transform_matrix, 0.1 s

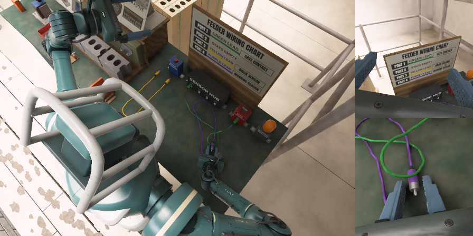R 393 -150 15, 73 38 -56, 46 -89 -1, 28. L 388 228 593, 91 -35 -23, -40 -87 -27, 110. Base. Camera 57 -216 1071, 30 26 -92, 66 -75 0
right matrix: 0.506 0.456 0.732 0.393 0.250 -0.890 0.382 -0.150 0.825 -0.010 -0.564 0.015; gripper: 0.028
left matrix: 0.108 -0.403 0.909 0.388 -0.342 -0.873 -0.347 0.228 0.934 -0.273 -0.232 0.593; gripper: 0.110
base: 0.000 0.000 0.000

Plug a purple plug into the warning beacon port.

right matrix: 0.507 0.456 0.732 0.393 0.250 -0.890 0.381 -0.150 0.825 -0.010 -0.565 0.015; gripper: 0.000
